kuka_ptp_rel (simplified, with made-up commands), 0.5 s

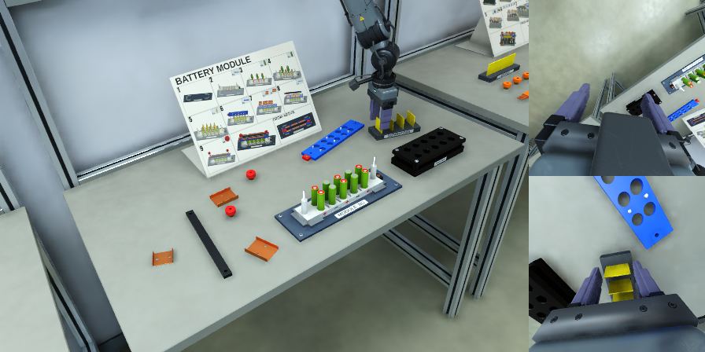R joints -10 74 -89 106 10 -31 -39, -18 -402 52, -1 0 -100, -83 -55 1, 56. L joints 115 -8 -125 114 -46 8 -152, 318 -39 348, 0 0 -100, 0 -100 0, 94. Torso joints 710. Base. Camera 1215 -317 747, -75 -30 -59, -31 95 -8

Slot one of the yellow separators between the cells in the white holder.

R: PTP_REL {A1 -0.10, A2 -0.23, A3 -0.02, A4 -0.45, A5 0.17, A6 0.58, A7 -0.03}
R: GRIP(10.2)
